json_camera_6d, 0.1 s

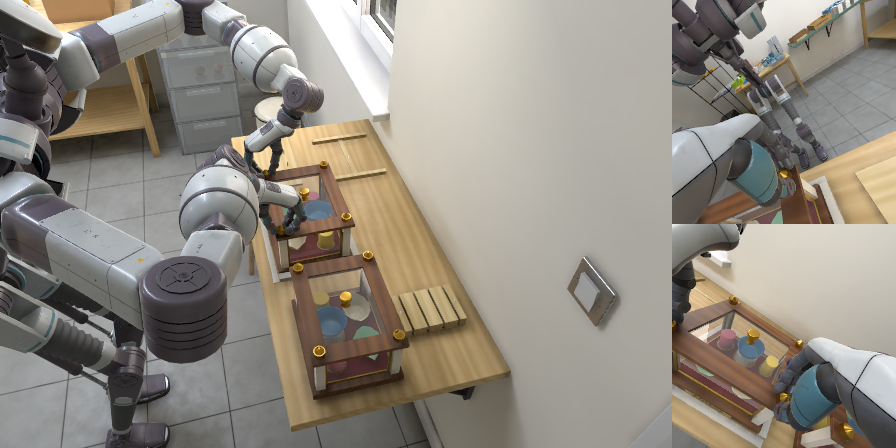R -139 6 1288, -2 71 70, 96 -18 21, 14, tips 20 40 153, 34 73 154, 9 76 154. L -199 -150 1448, 0 73 68, 93 -26 28, 14, tips 23 -40 154, 34 -73 154, 9 -76 154. Base. Camera 1067, 1 -72 -70
{"right": {"position": [-0.139, 0.006, 1.288], "rotation": [-0.280, -0.679, 0.678, 0.960, -0.184, 0.212], "gripper": 0.014, "thumb": [0.020, 0.040, 0.153], "index": [0.034, 0.073, 0.154], "middle": [0.009, 0.076, 0.154]}, "left": {"position": [-0.199, -0.150, 1.448], "rotation": [-0.378, -0.632, 0.676, 0.926, -0.257, 0.278], "gripper": 0.014, "thumb": [0.023, -0.040, 0.154], "index": [0.034, -0.073, 0.154], "middle": [0.009, -0.076, 0.154]}, "base": [0.000, 0.000, 0.000]}

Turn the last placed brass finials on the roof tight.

{"right": {"position": [-0.136, 0.007, 1.288], "rotation": [0.057, -0.690, 0.721, 0.998, 0.044, -0.037], "gripper": 0.000, "thumb": [0.021, 0.056, 0.149], "index": [0.033, 0.067, 0.152], "middle": [0.008, 0.071, 0.152]}, "left": {"position": [-0.200, -0.149, 1.447], "rotation": [-0.025, -0.694, 0.720, 1.000, -0.013, 0.022], "gripper": 0.000, "thumb": [0.021, -0.055, 0.149], "index": [0.033, -0.069, 0.153], "middle": [0.009, -0.070, 0.151]}, "base": [0.000, 0.000, 0.000]}
